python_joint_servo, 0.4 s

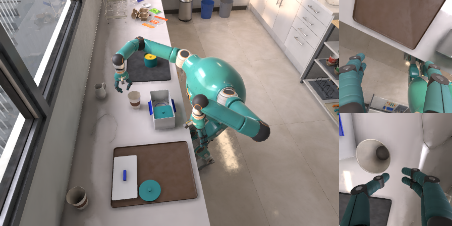R joints 112 76 -65 95 102 -101 58, 530 -268 980, 0 1 -100, 98 -20 -1, 26, tips 0 -22 145, 12 21 147, -12 21 146. L joints 127 104 -66 121 -58 107 -38, 363 324 1064, 0 0 -100, 0 -100 0, 126, tips 0 75 145, 12 -74 147, -12 -74 147. Torso joints 384. Base. Camera 828 871 2025, -33 -58 -75, -87 49 0
right.servo_j([1.961, 1.332, -1.143, 1.659, 1.789, -1.757, 1.019])
right.gripper.move(0.026)
right.move_thumb(0.000, -0.022, 0.145)
right.move_index(0.012, 0.021, 0.147)
right.move_middle(-0.012, 0.021, 0.146)
left.servo_j([2.208, 1.817, -1.149, 2.114, -1.019, 1.875, -0.667])
left.gripper.move(0.126)
left.move_thumb(0.000, 0.075, 0.145)
left.move_index(0.012, -0.074, 0.147)
left.move_middle(-0.012, -0.074, 0.147)
torso.move(0.384)
base.move(0.000, 0.000, 0.000)

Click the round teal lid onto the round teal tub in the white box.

right.servo_j([1.961, 1.334, -1.142, 1.663, 1.788, -1.755, 1.021])
left.servo_j([2.208, 1.818, -1.149, 2.115, -1.018, 1.876, -0.667])
base.move(0.038, 0.065, 0.244)
